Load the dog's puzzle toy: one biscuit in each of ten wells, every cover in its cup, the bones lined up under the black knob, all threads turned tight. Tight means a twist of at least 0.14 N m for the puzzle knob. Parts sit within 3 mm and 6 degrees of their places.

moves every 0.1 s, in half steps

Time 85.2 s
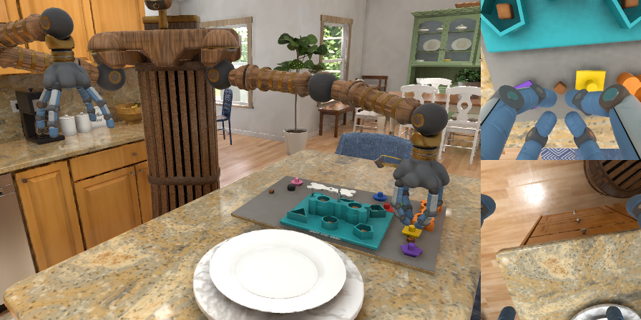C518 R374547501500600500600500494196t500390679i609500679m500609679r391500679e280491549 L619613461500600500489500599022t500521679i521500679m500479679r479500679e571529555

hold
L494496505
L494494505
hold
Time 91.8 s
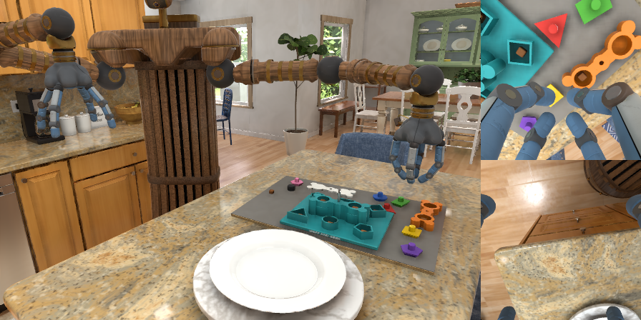C518 R375547500500600500600500495196t500390679i609500679m500609679r391500679e281490547 L629591488500600500560500580027t500524679i523500679m500476679r477500679e586516585

L476496472 B500500511
L470498466498506500500e485500451 B500500513
L464498460498508500500 B500500515
L460496456500506500500 B500499517
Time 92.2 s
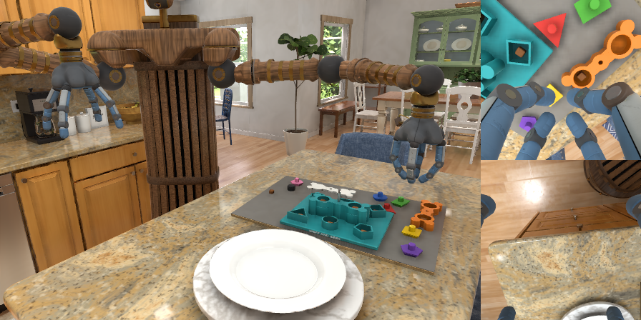C518 R381547498500600500600500499196t500390679i609500679m500609679r391500679e285490542 L629591488500600500561500580027t500524679i523500679m500476679r477500679e586515586

L456498450500506500500 B500499519
L453498445500508498500 B499500521
L451496442500508498500 B499500521
L450496442498510500500 B500500522
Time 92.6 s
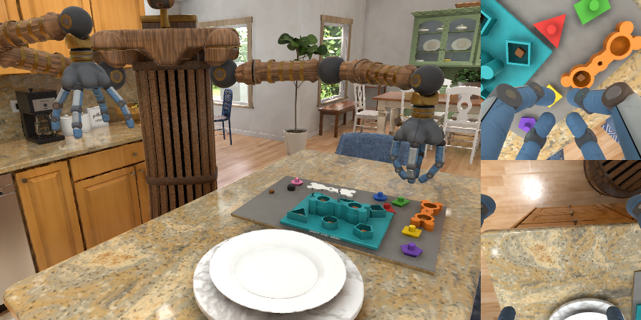C518 R390547496500600500600500505196t500390679i609500679m500609679r391500679e291490534 L629591488500600500560500580027t500524679i523500679m500476679r477500679e586516586

Re514502488 L447496441498510500500e470506423 B500500523
L444498438500508500500e467506419 B500500523
Re515496489 L446496437500508500500e465508418 B500500523
L447498438498510500500e466508423 B500500523
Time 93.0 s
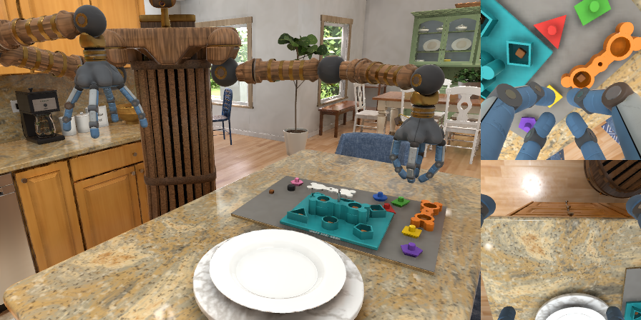C518 R401547495500600500599500512196t500390679i609500679m500609679r391500679e298489526 L629591489500600500560500580028t500524679i523500679m500476679r477500679e586516586

L450498439498510500500 B500500522
L452496442500508500500 B500500521
L453498445500508500500 B500500521
L455500449500508500500 B499500520
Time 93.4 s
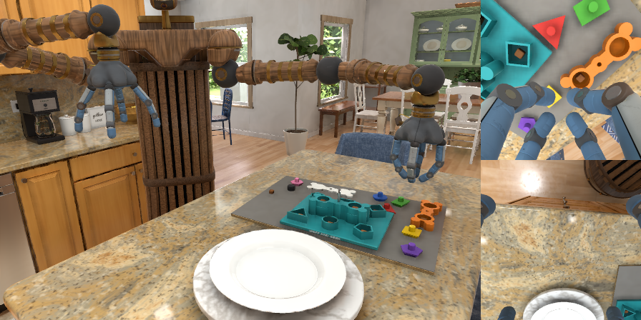C518 R409547494500600500598500518196t500390679i609500679m500609679r391500679e306490518 L630591489500600500560500580028t500524679i523500679m500476679r477500679e584516585

L459498453498506500500 B499500518
L463498459498506500500 B500500516
L468498465500506498500 B500499514
L471498470500504498500 B500499511
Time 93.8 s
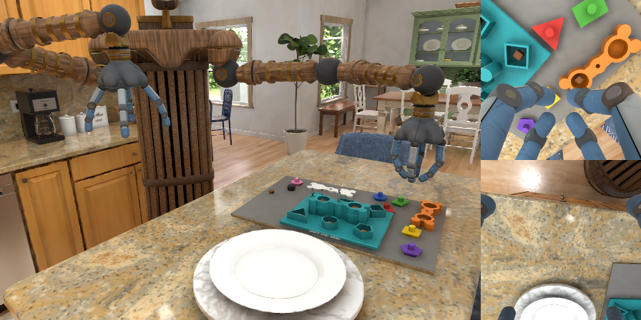C518 R417547494500600500597500523196t500390679i609500679m500609679r391500679e313490512 L630591490500600500560500580028t500524679i523500679m500476679r477500679e583517585

L475498474500504500500e471504453 B500500509
L481496483 B500500507
L488498491 B500500505
L492500498
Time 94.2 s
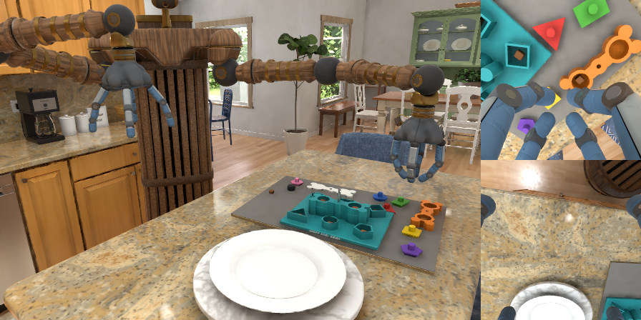C518 R420547494500600500597500525196t500390679i609500679m500609679r391500679e316489510 L630591490500600500560500580028t500524679i523500679m500476679r477500679e582517585

hold
hold
hold
L478500515500496500500
L456502529500492500500
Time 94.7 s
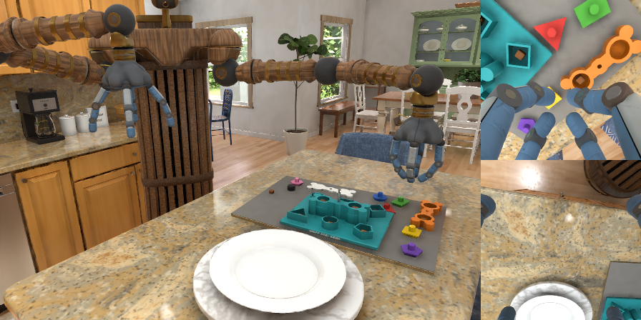C518 R420547493500600500597500525196t500390679i609500679m500609679r391500679e316489510 L628591490500600501559500581028t500524679i523500679m500476679r477500679e583517587

L438504543500486500500
L424504550500480500500
L415506554500478502500
L411506555500476502500e517506558
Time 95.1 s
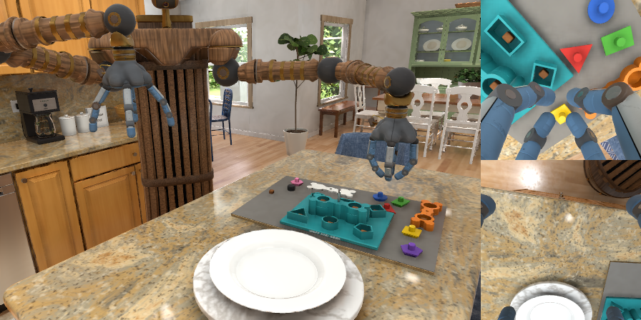C518 R420547494500600500597500525196t500390679i609500679m500609679r391500679e316489510 L616593499501600500549499587028t500524679i523500679m500476679r477500679e590517604

L408508556500476502500e514502553
L408508558501476502500e510504544
L408510558501476502500e508506543
L408510558501476502500
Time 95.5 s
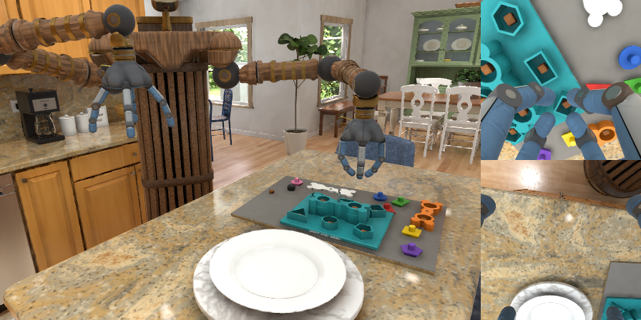C518 R420547493500600500597500525196t500390679i609500679m500609679r391500679e316491510 L594595512501600500531500595028t500524679i523500679m500476679r477500679e593516618

L408510558501476502500
L408512558501476502500
L408512556501476502500e504510528
L408512556501476502500e503506523
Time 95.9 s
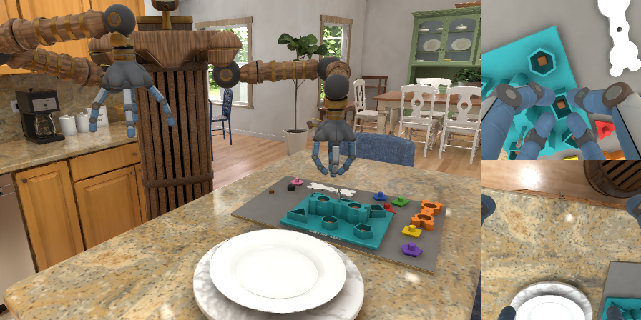C518 R420547493500600500597500525196t500390679i609500679m500609679r391500679e316490510 L575598524501600500513500599028t500524679i523500679m500476679r477500679e594517627

L408514558501476502500e502508519
L408516558501476502500
L410516557501476502500
L410516557501476502500
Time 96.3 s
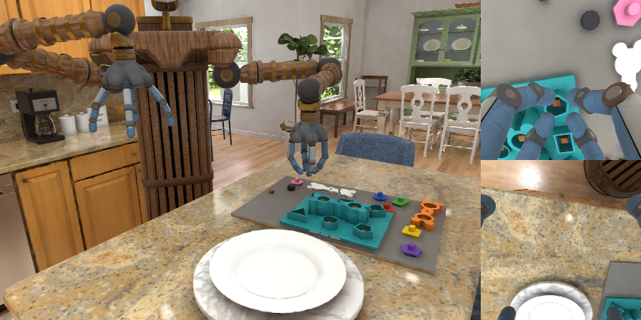C518 R420547493500600500597500525196t500390679i609500679m500609679r391500679e316490510 L556601536501600500495500600028t500524679i523500679m500476679r477500679e595518633

L410520559501476502500e501518502
L408522556500478502500
L413526553500480500500
L420528551502482500500
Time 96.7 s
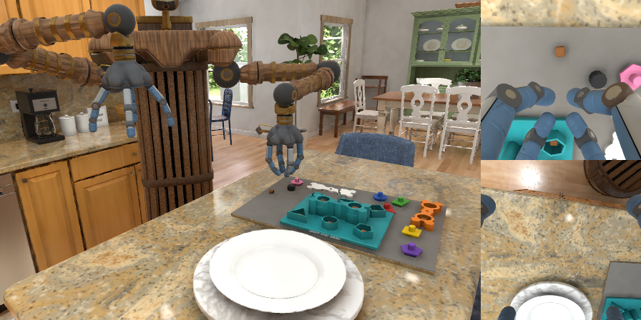C518 R420547494500600500597500525196t500390679i609500679m500609679r391500679e316490510 L537606548501600499478501598028t500524679i523500679m500476679r477500679e595522634

L437530540501488502500
L459530525
L478520513
L490508506
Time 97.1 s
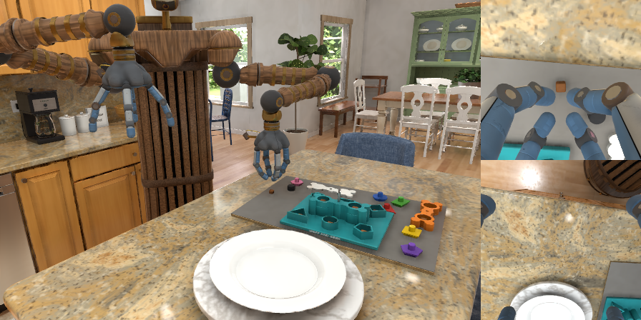C518 R420547493500600500597500525196t500390679i609500679m500609679r391500679e316490510 L527612554500600500473500596028t500524679i523500679m500476679r477500679e594528632

hold
L498498501
hold
hold
L500500502
